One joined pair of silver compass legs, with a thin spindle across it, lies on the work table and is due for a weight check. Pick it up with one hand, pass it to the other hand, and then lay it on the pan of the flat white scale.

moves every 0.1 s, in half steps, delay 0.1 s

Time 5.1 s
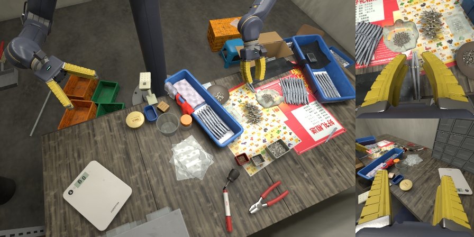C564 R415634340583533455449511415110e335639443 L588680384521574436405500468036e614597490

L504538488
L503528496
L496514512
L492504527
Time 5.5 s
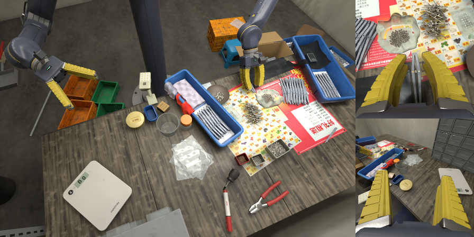C564 R415634340583533455449511415110e335639443 L589687382521574436405500468036e612601487

L488500541
L485502544500500500497
L485504548500500500496
L485504548
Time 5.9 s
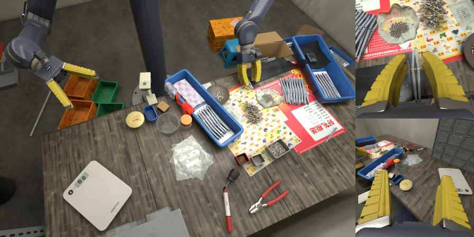C564 R415634340583533455449511415110e335639443 L587686390522573435405500468036e612601492

L487506545502500500508
L488506537
L492498527
L493490521
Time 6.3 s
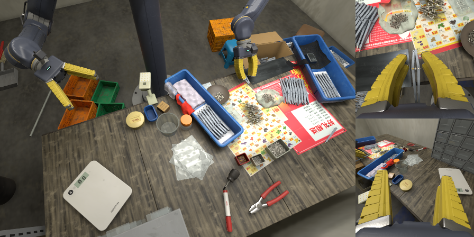C564 R415634340583533455449511415110e335639443 L584686398522573436405500468033e613601499

L492488527500500500500
L488492539498500500500
L484502554496500499500
L481512560e498502540
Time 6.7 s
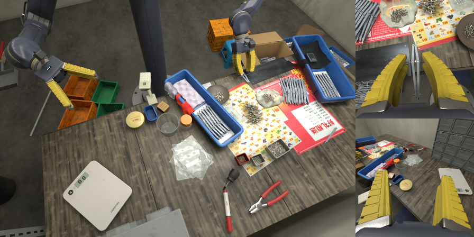C564 R415634340583533455449511415110e335639443 L582684405522573435405500468035e613600503

L481526558496500497500e495508534
L485534548496500497500
L489540531
L496536514498500500500
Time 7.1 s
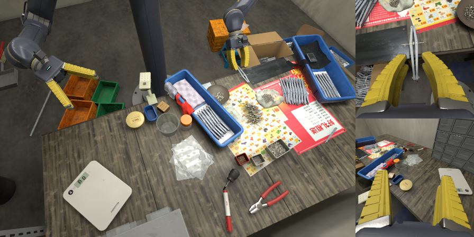C564 R415634340583533455449511415110e335639443 L578690416523571433405500468035e612602511

L500528502
L502520498
L501510496
hold
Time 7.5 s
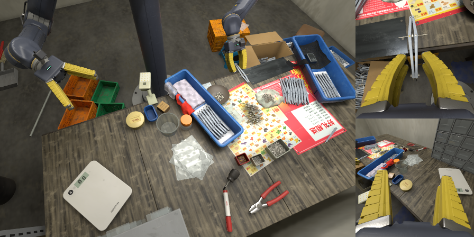C564 R415634340583533455449511415110e335639443 L578695416523570433405500468035e610605511

hold
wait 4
L500500498500500500464
hold
hold
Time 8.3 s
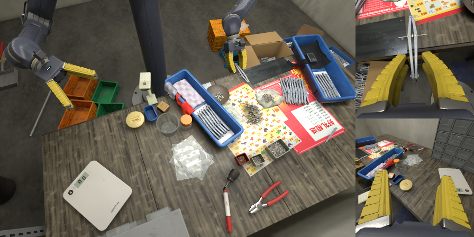C564 R415634340583533455449511415110e335639443 L578695416523571433405500468035e610606511

hold
hold
hold
hold
